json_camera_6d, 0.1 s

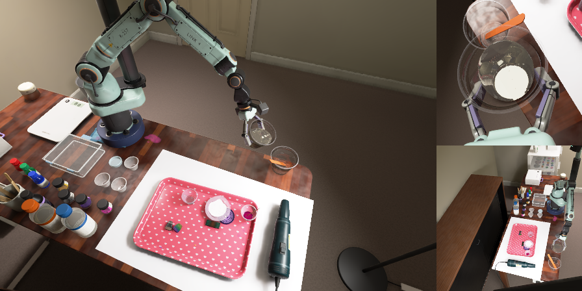R 122 -33 758, 35 79 51, -63 60 -50, 70. Camera 696, 1 -62 -79
{"arm": {"position": [0.122, -0.033, 0.758], "rotation": [0.695, 0.146, -0.704, -0.630, 0.595, -0.498], "gripper": 0.070}}

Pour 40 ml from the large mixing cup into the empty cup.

{"arm": {"position": [0.142, -0.030, 0.768], "rotation": [0.753, 0.163, -0.637, -0.574, 0.636, -0.516], "gripper": 0.067}}
